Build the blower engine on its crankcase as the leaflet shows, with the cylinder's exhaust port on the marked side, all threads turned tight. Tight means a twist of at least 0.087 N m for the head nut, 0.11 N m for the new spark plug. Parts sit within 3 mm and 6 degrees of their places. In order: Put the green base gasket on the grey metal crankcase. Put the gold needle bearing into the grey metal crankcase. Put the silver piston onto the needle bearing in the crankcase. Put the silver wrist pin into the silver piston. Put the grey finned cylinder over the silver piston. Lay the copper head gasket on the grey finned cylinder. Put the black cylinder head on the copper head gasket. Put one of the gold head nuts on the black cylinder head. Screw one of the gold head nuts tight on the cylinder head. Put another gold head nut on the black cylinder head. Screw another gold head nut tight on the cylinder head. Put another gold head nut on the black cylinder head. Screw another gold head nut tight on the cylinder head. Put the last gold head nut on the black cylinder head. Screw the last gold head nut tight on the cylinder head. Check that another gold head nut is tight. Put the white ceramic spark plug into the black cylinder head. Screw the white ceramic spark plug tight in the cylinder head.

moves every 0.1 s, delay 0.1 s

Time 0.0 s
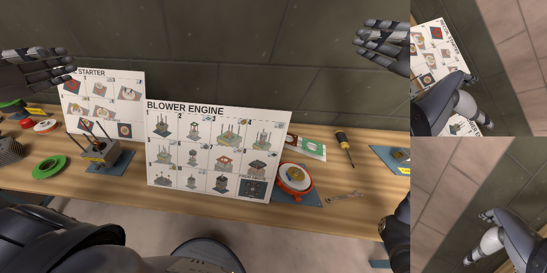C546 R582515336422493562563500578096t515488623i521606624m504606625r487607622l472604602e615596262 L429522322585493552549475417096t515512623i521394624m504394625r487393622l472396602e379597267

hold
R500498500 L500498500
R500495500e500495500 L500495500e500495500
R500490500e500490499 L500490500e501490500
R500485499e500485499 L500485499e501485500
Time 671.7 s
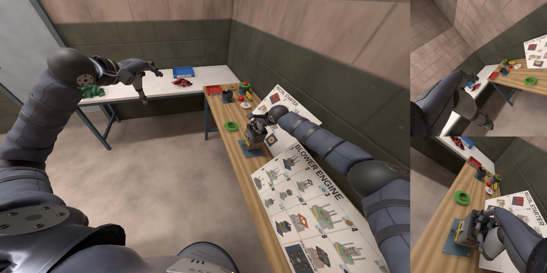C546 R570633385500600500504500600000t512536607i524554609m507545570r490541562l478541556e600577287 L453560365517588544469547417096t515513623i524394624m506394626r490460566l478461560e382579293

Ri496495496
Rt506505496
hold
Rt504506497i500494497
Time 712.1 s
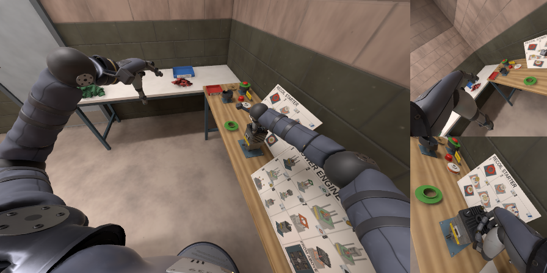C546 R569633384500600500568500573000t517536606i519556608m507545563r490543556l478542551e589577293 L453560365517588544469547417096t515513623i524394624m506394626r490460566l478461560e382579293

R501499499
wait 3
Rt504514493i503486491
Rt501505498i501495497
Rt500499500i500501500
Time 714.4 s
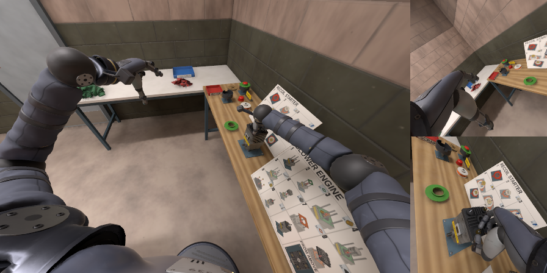C546 R569633384500600500554500584006t517532606i518562608m506543574r490540566l478539559e592577291 L453559365517588544469547417096t515513623i524394624m506394626r490460566l478461560e382579294

R500500501500476501500
R499500500500475501500
R500500500500474500500e513496493
R500499501500474500500
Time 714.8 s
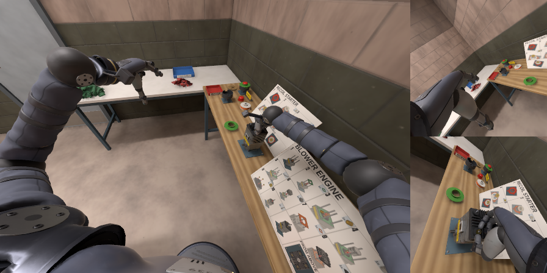C546 R569633384500600500519500598006t517532606i518562608m506543574r490540566l478539559e598578288 L453559365517588544469547417096t515513623i524394624m506394626r490460566l478461560e382579294

R500499501500475500500
R500500500500477500500
R501501500500480500500
R501500500501485501500
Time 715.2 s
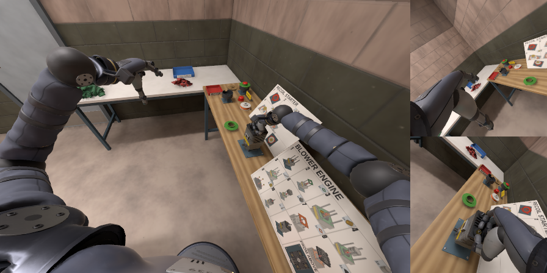C546 R569633385500600500483500599006t517532606i518562608m506543574r490540566l478539559e601577286 L453559365517588544469547417096t515513623i524394624m506394626r490460566l478461560e382579294

R500500500501490501500
R500499500500494500500
hold
hold
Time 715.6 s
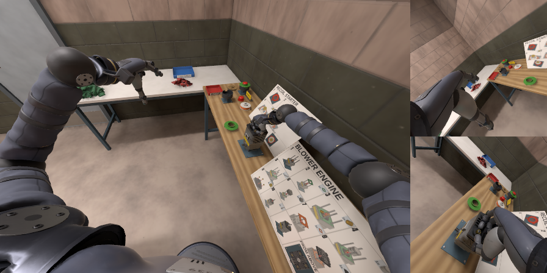C546 R569633385500600500470499595006t517532606i518562608m506543574r490540566l478539559e601578286 L453559365517588544469547417096t515513623i524394624m506394626r490460566l478461560e382579294

hold
Rt500505500i500495500
hold
Ri501495500
Rt501497500i501495500
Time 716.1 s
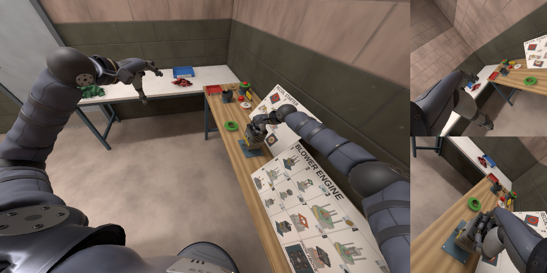C546 R569633385500600500470500595001t517535606i518558608m506543574r490540566l478539559e601578286 L453559365517588544469547417096t515513623i524394624m506394626r490460566l478461560e382579294

Rt501500498i501497498
Rt501508495i501491494m500500498r500500498l501500498
Rt502515492i503486490m500500497r500500497
R500500499t502516491i503485489m500500497l501500497
Rt502517491i504483489m500500497r500500497
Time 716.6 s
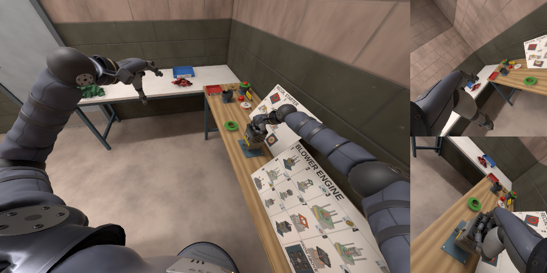C546 R569633385500600500470500595000t518535605i519556607m506543572r490540564l479539558e601578286 L453559365517588544469547417096t515513623i524394624m506394626r490460566l478461560e382579293

Rm500500497r500500497l500500498
Rm500500497l500500498
Rm500500497r500500497l500501498
R500501499500503500500
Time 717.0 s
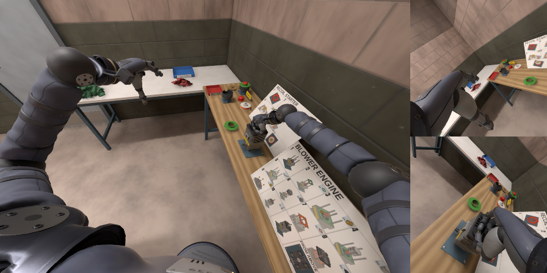C546 R569633385500600500470499595000t518536606i518556608m506543568r490540561l479540555e601578286 L453559365517588544469547417096t515513623i524394624m506394626r490460566l478461560e382579294

R500501499500507500500t502517490m500500497r500501497l500501498
R501501499500511500500
R501501499500515500500
R501501499500517499500m500501498r500501498l500501498
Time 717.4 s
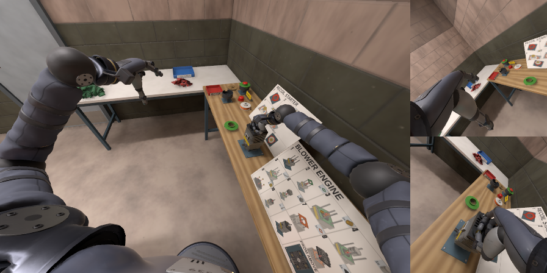C546 R569633385499600501479499598000t517536606i518557608m506543565r490541558l479541553e601578286 L453559365517588544469547417096t515513623i524394624m506394626r490460566l478461560e382579294

R501501499500517499500e499496502
R501501499500517500500
R501501499499518500500m500501499r499501499
R501501499499518500500
